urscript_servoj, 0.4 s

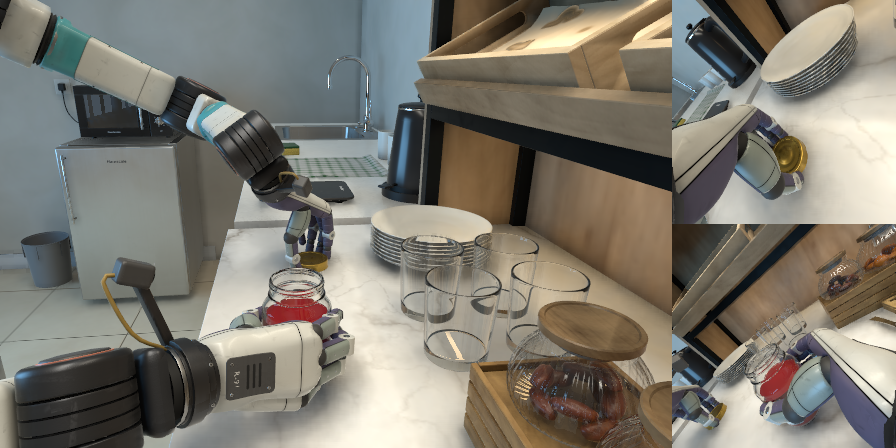R joints -8 33 -3 106 93 -29 18, 480 -182 957, 26 93 -24, 96 -27 1, 64, tips 16 6 123, 21 85 123, 4 84 123, -12 83 119, -28 80 107. L joints 62 25 -83 100 29 -105 115, 512 80 916, 0 0 -100, -71 -71 0, 52, tips 15 -14 122, 21 -81 123, 4 -82 123, -12 -76 120, -28 -77 107. Torso joints 491. Camera 460 -606 1204, 13 94 -32, 99 -13 1
servoj([-0.1323, 0.5709, -0.0482, 1.8452, 1.6270, -0.5099, 0.3109]) # right
rq_move(81) # right
set_thumb([0.016, 0.006, 0.123]) # right
set_index([0.021, 0.085, 0.123]) # right
set_middle([0.004, 0.084, 0.123]) # right
set_ring([-0.012, 0.083, 0.119]) # right
set_little([-0.028, 0.080, 0.107]) # right
servoj([1.0786, 0.4323, -1.4568, 1.7371, 0.5120, -1.8364, 2.0024]) # left
rq_move(111) # left
set_thumb([0.015, -0.014, 0.122]) # left
set_index([0.021, -0.081, 0.123]) # left
set_middle([0.004, -0.082, 0.123]) # left
set_ring([-0.012, -0.076, 0.120]) # left
set_little([-0.028, -0.077, 0.107]) # left
set_torso([0.491])

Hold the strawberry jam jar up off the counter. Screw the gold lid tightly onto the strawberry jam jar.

servoj([-0.1392, 0.5712, -0.0410, 1.8457, 1.6360, -0.5125, 0.3025]) # right
rq_move(123) # right
set_thumb([0.017, 0.047, 0.112]) # right
set_index([0.021, 0.063, 0.121]) # right
set_middle([0.004, 0.070, 0.120]) # right
set_ring([-0.012, 0.076, 0.119]) # right
servoj([1.0772, 0.4279, -1.4575, 1.7365, 0.5106, -1.8386, 2.0040]) # left
rq_move(151) # left
set_thumb([0.018, -0.050, 0.111]) # left
set_index([0.020, -0.057, 0.119]) # left
set_middle([0.004, -0.068, 0.120]) # left
